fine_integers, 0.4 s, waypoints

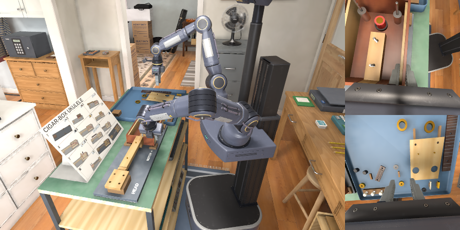R 389 -374 1027, 0 0 -100, -34 -94 0, 35. L 452 79 909, -15 -43 -89, -94 34 0, 12. Base. Camera 479 1031 1606, -11 -85 -51, -99 14 -2
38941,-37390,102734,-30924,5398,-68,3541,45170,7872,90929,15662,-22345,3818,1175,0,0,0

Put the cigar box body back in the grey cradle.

38932,-37393,102734,-30914,5396,-67,3541,45171,7877,90548,15625,-22334,3930,0,1,0,1
